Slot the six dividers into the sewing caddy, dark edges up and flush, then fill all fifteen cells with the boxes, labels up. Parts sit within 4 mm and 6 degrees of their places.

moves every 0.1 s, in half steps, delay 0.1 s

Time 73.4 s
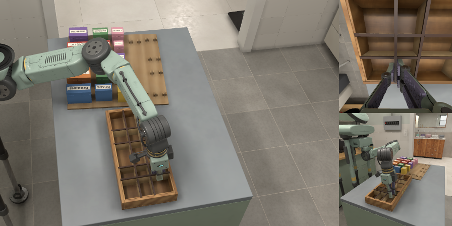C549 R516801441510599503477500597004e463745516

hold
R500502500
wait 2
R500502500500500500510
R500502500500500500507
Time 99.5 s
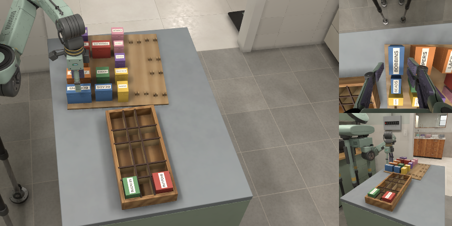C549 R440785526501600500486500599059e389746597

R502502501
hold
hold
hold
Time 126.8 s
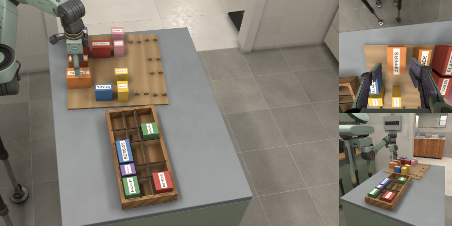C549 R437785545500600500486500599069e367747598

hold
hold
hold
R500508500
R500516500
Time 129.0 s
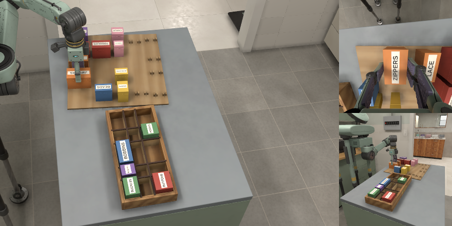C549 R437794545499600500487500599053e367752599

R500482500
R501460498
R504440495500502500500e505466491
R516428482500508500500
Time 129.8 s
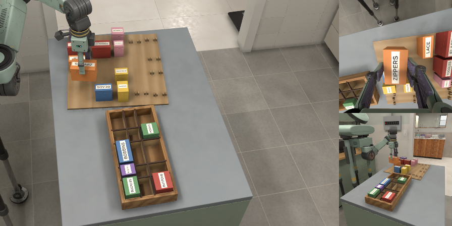C549 R449774533499600500510500600053e388738594

R592496395499552498500e642478453
R595500394499554498500e641490443
R597500393499556498500e638494432
R597502393499556498500e628500422
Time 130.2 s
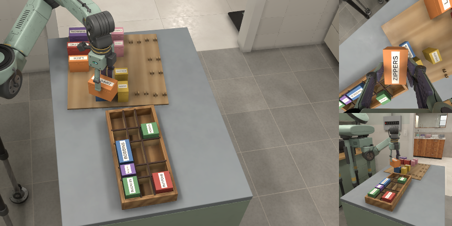C549 R469773511499600500548500588053e418734582

R595502394499556498500e618506415
R597502395499556498500e609510404
R596502397499554498500e598514399
R594502396499554498500e589518392
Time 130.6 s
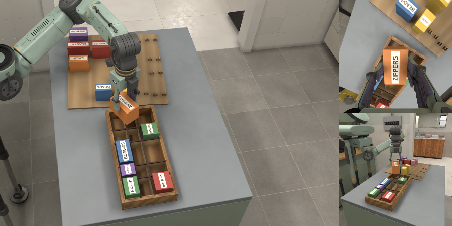C549 R489773488498600500579501562053e442736561

R594504398499554496500e578518387
R588514405499550496500e564520392
R573528421499540496500e547524409
R551538446499528498500e532526440
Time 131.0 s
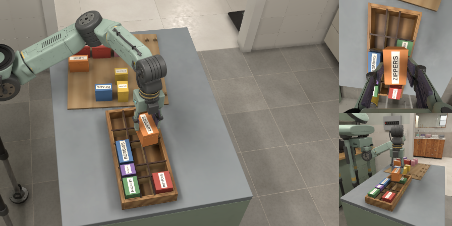C549 R507776468499600500595501530053e457740538

R529544473501516498500
R513534491
R504520499499502498500
R502508501
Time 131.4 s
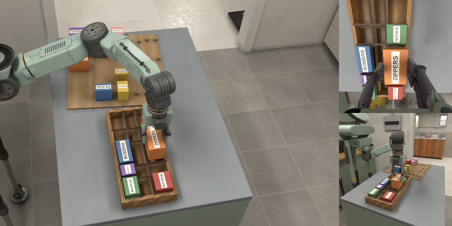C549 R511782464500600500597500523053e459744535

R500504500
R500502500
hold
hold
hold
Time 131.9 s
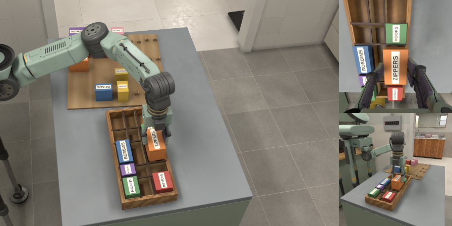C549 R511783464500600500597500523053e459744535

R499502502
R499506502
R499510502500502500500
R499516502
R500524500
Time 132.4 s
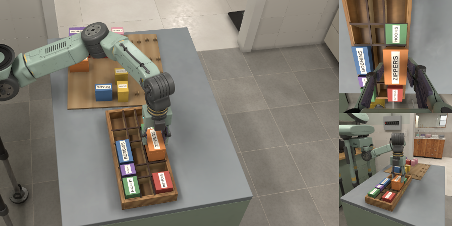C549 R511785465500600500597500522053e459746536

R500530500
R500532500
R500532500e503510505
R500524500e501504504
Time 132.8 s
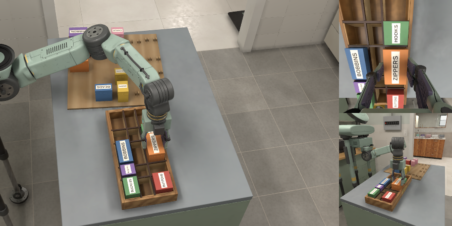C549 R511791465500600500597500522053e460749537

R500518500
R500508500
hold
hold
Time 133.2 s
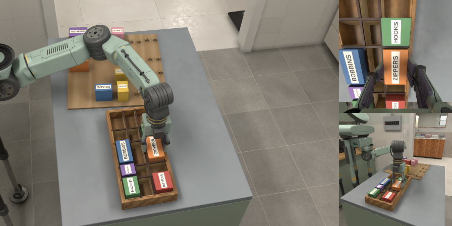C549 R511794465500600500597500522053e460749538

R500502500500500500510
R500502500500500500508
hold
hold
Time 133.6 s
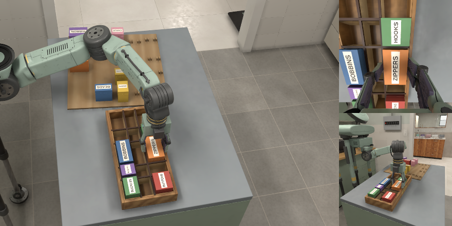C549 R511794465500600500597500522062e460750538

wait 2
R500492500500500500507
R499484502500498500500
R495466509500494500500
R490450522500486500500
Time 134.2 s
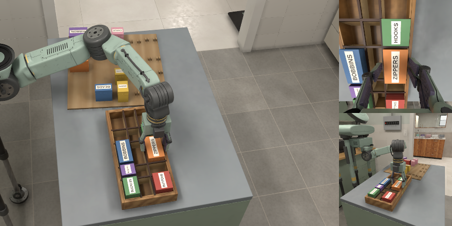C549 R511792465500600500597500524069e460748538

R477450550500468500500e474466540
R465460579500450500500e459466571
R453478605499436502500e443474596
R445492618499426502500e432480607
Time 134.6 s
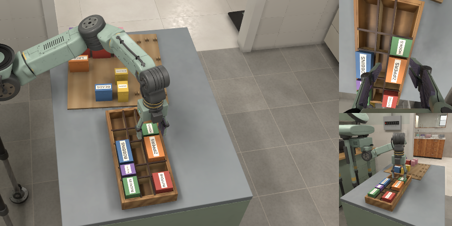C549 R505783477501600500587499549069e451742552

R444498623499420502500e419482608
R441500625501420502500e411482599
R441500625501420502500e403484591
R443500625499420502500e395484582
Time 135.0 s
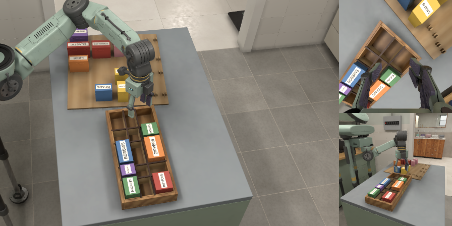C549 R493782503501600500547500588068e433738573

R445502618499426502500e406504573
R451506607501434502500e422522563
R464512581501448502500
R476518554499466502500
